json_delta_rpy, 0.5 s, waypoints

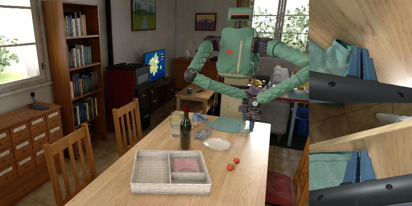R 414 177 15, 0 0 -100, -1 100 0, 5. L 642 256 25, 17 0 -98, 73 67 13, 2. Base. Camera 2613 394 811, -86 -42 -30, -44 90 0

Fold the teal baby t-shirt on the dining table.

{"right": {"position": {"x": 0.7, "y": 8.5, "z": -0.2}, "rotation": {"roll": 0.1, "pitch": -0.2, "yaw": -0.1}, "grip": 0.22}, "left": {"position": {"x": 0.1, "y": -0.1, "z": 0.0}, "rotation": {"roll": 0.2, "pitch": 0.2, "yaw": 0.0}, "grip": 0.00}}
